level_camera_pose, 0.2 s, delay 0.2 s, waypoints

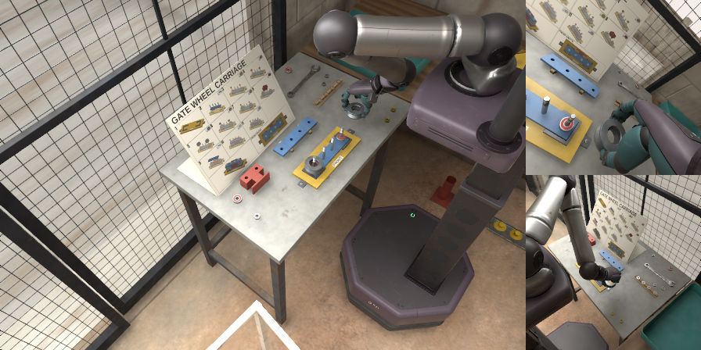R 256 986 970, 0 100 0, -76 0 65, 46, tips 15 17 124, 24 77 125, 6 78 126, -10 42 56, -22 42 51. Base. Camera 1883, -5 81 59, 100 6 0
R564747492500600500424500565046t500500500i500500500m500500500r500500500l500500500 B500500500

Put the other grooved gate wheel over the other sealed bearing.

R553741479500600500424500565032t502526494i498485497m499483495r500499500l501499501
